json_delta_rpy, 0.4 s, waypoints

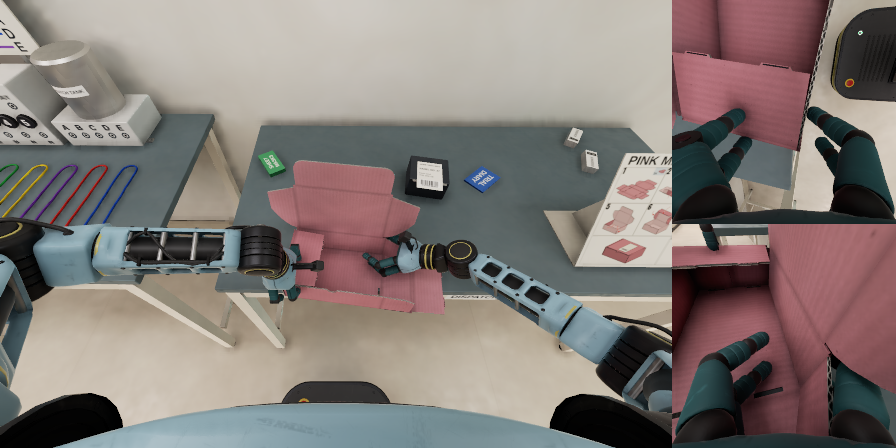R 471 -98 831, 34 82 -46, 93 -36 5, 31, tips 19 -23 131, 19 25 131, -19 23 132, -19 -22 130. L 379 110 877, 23 -5 -97, -97 0 -23, 62, tips 19 31 132, 19 -47 127, -19 -45 131, -19 44 131. Base. Head 0 55. Camera 122 0 1463, 57 0 -82, 0 -100 0

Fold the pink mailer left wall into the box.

{"right": {"position": {"x": -3.2, "y": 1.8, "z": -12.0}, "rotation": {"roll": -0.3, "pitch": 0.3, "yaw": 0.3}, "grip": 0.14, "thumb": {"thumb_x": 0.0, "thumb_y": -0.1, "thumb_z": 0.0}, "index": {"index_x": 0.0, "index_y": -6.0, "index_z": -1.0}, "middle": {"middle_x": 0.0, "middle_y": -7.0, "middle_z": -2.0}, "ring": {"ring_x": 0.0, "ring_y": -6.9, "ring_z": 2.3}}, "left": {"position": {"x": 0.6, "y": 5.5, "z": -11.5}, "rotation": {"roll": 0.2, "pitch": 2.0, "yaw": -5.9}, "grip": 0.42, "thumb": {"thumb_x": 0.3, "thumb_y": -2.4, "thumb_z": -0.2}, "index": {"index_x": 0.0, "index_y": 4.3, "index_z": 0.8}, "middle": {"middle_x": 0.0, "middle_y": 2.1, "middle_z": -1.0}, "ring": {"ring_x": 0.0, "ring_y": -0.2, "ring_z": 0.0}}, "base": {"forward": -0.1, "left": 0.0, "turn_left": 0.0}, "head": {"pan": 0.1, "tilt": -0.1}}
